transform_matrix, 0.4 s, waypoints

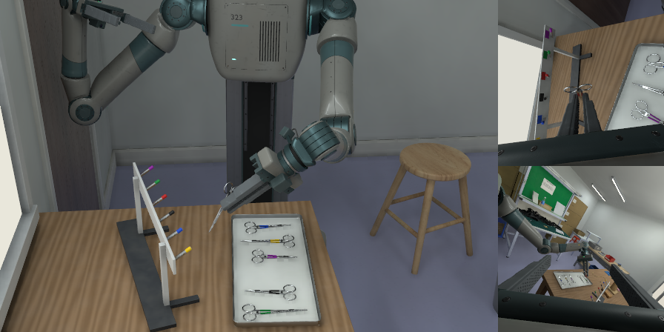R 315 -323 1206, 57 82 -7, 78 -51 38, 128. L 765 -10 933, 6 -76 -65, -48 55 -68, 9. Camera 1968 137 1723, -87 -7 -49, -9 100 1
right matrix: -0.273 0.775 0.570 0.315 0.273 -0.506 0.818 -0.323 0.923 0.379 -0.074 1.206; gripper: 0.128
left matrix: -0.873 -0.483 0.060 0.765 -0.356 0.549 -0.756 -0.010 0.333 -0.682 -0.652 0.933; gripper: 0.009

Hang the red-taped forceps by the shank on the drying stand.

right matrix: -0.273 0.775 0.570 0.315 0.274 -0.505 0.818 -0.323 0.922 0.380 -0.074 1.206
left matrix: -0.307 -0.951 0.038 0.753 -0.659 0.184 -0.729 -0.066 0.686 -0.249 -0.683 0.941; gripper: 0.000
